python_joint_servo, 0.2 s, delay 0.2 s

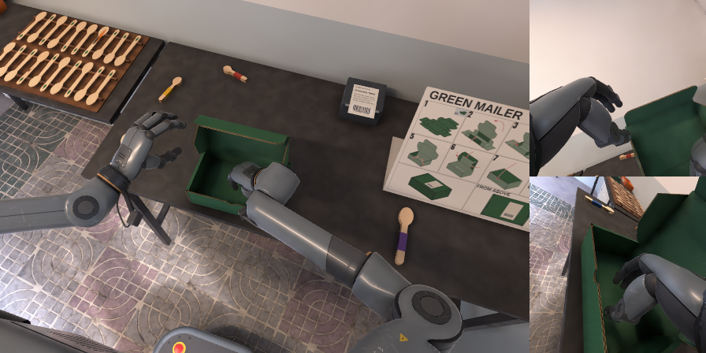R joints 57 51 -77 108 56 -40 19, 568 -12 830, 0 0 -100, 54 84 0, 45, tips 17 16 124, 26 77 125, 6 78 125, -15 78 121. L joints 16 77 -49 130 -58 -45 133, 550 128 1041, 77 -37 -51, -56 -2 -83, 46, tips 17 -16 124, 26 -78 125, 6 -78 125, -15 -78 121. Torso joints 643. Base. Camera 209 -184 1659, 45 15 -88, 32 -95 0
right.servo_j([0.998, 0.887, -1.337, 1.879, 0.974, -0.701, 0.336])
right.gripper.move(0.045)
right.move_thumb(0.017, 0.016, 0.124)
right.move_index(0.026, 0.077, 0.125)
right.move_middle(0.006, 0.078, 0.125)
right.move_ring(-0.015, 0.078, 0.121)
left.servo_j([0.281, 1.344, -0.857, 2.269, -1.017, -0.790, 2.324])
left.gripper.move(0.046)
left.move_thumb(0.017, -0.016, 0.124)
left.move_index(0.026, -0.078, 0.125)
left.move_middle(0.006, -0.078, 0.125)
left.move_ring(-0.015, -0.078, 0.121)
torso.move(0.643)
base.move(0.000, 0.000, 0.000)

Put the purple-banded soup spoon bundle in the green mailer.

right.servo_j([0.989, 0.883, -1.340, 1.872, 0.965, -0.695, 0.335])
right.move_ring(-0.016, 0.079, 0.121)
left.servo_j([0.269, 1.335, -0.856, 2.261, -1.037, -0.788, 2.332])
left.move_thumb(0.016, -0.015, 0.124)
left.move_index(0.027, -0.078, 0.125)
torso.move(0.689)
